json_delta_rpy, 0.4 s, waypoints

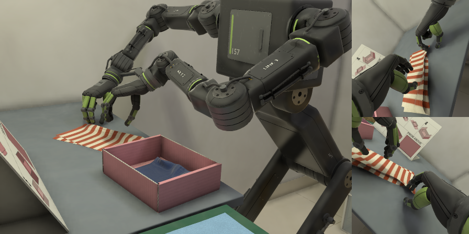R 422 -334 23, 21 19 -96, 92 30 26, 28, tips 15 25 124, 24 68 126, 6 68 125, -10 40 66, -21 39 60. L 410 -189 66, 24 -5 -97, -74 63 -22, 36, tips 15 -21 124, 21 -72 125, 4 -73 125, -12 -73 122, -28 -75 109. Base. Camera 888 835 438, -53 -79 -31, -84 54 3

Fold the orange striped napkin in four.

{"right": {"position": {"x": 0.1, "y": -0.4, "z": -0.3}, "grip": 0.30, "thumb": {"thumb_x": 0.0, "thumb_y": 0.1, "thumb_z": 0.0}, "index": {"index_x": -0.2, "index_y": 0.6, "index_z": 0.3}, "middle": {"middle_x": 0.0, "middle_y": -0.1, "middle_z": 0.0}, "ring": {"ring_x": 0.0, "ring_y": 0.0, "ring_z": 0.1}, "little": {"little_x": 0.2, "little_y": 0.4, "little_z": -0.4}}, "left": {"position": {"x": 10.0, "y": -22.2, "z": -6.6}, "rotation": {"roll": 4.8, "pitch": 4.6, "yaw": -13.4}, "thumb": {"thumb_x": 0.1, "thumb_y": 0.2, "thumb_z": 0.0}, "index": {"index_x": 0.0, "index_y": -0.1, "index_z": 0.0}, "middle": {"middle_x": 0.0, "middle_y": -0.1, "middle_z": 0.0}, "ring": {"ring_x": 0.0, "ring_y": -0.1, "ring_z": 0.0}, "little": {"little_x": 0.0, "little_y": -0.2, "little_z": 0.0}}, "base": {"forward": -0.1, "left": 0.0, "turn_left": 0.0}}
